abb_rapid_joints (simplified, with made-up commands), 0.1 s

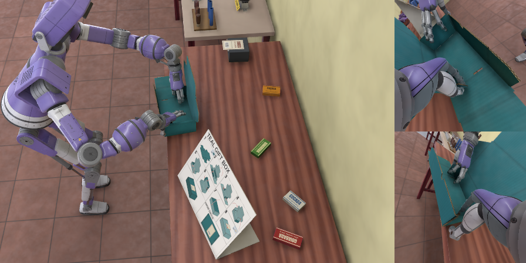R joints 62 47 -45 99 67 -54 -23, 528 -158 832, 11 1 -99, 57 82 7, 80, tips 23 16 122, 17 68 126, 4 153 102, -17 145 97. L joints 80 22 -53 66 68 -79 -55, 569 105 810, 1 25 -97, -9 96 25, 26, tips 12 -43 123, 22 -55 124, 2 -114 122, -13 -107 121. Torso joints 426. Base. Camera 593 -1410 2399, 3 62 -79, 100 -8 -2
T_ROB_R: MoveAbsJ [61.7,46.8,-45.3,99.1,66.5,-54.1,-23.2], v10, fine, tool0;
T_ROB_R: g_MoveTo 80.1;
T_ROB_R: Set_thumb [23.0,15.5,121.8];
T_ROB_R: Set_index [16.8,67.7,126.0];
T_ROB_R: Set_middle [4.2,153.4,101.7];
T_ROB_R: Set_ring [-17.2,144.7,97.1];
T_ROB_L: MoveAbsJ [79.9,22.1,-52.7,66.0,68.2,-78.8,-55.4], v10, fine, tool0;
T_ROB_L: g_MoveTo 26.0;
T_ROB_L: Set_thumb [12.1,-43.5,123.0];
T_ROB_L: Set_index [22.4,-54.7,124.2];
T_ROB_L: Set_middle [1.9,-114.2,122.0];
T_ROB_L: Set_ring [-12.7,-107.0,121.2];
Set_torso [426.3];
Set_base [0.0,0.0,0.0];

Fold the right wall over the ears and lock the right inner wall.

T_ROB_R: MoveAbsJ [67.1,43.5,-47.1,91.0,73.7,-57.9,-37.9], v400, fine, tool0;
T_ROB_R: g_MoveTo 79.8;
T_ROB_R: Set_thumb [23.5,15.6,121.8];
T_ROB_R: Set_index [16.4,66.3,125.7];
T_ROB_R: Set_middle [4.1,154.2,100.9];
T_ROB_R: Set_ring [-17.1,143.8,98.0];
T_ROB_L: MoveAbsJ [80.3,21.1,-54.1,63.9,66.9,-79.5,-55.7], v100, fine, tool0;
T_ROB_L: g_MoveTo 10.7;
T_ROB_L: Set_thumb [12.0,-59.8,115.7];
T_ROB_L: Set_index [20.9,-46.0,120.8];
T_ROB_L: Set_middle [4.9,-105.7,125.9];
T_ROB_L: Set_ring [-12.6,-107.2,121.1];
Set_base [0.1,0.0,0.0];
